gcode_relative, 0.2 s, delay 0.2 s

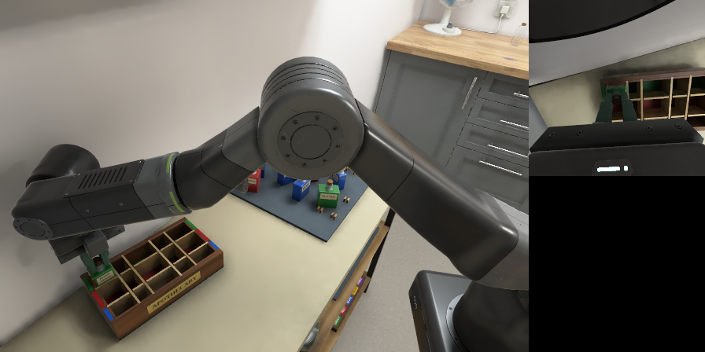R 791 6 97, 10 -8 -99, -59 -81 0, 14. Base. Camera 432 375 638, 10 -79 -61, -99 -16 4

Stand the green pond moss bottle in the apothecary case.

G91 G1 X0.2 Y0.7 Z-0.6 A0.0 B0.0 C0.0 S25.5
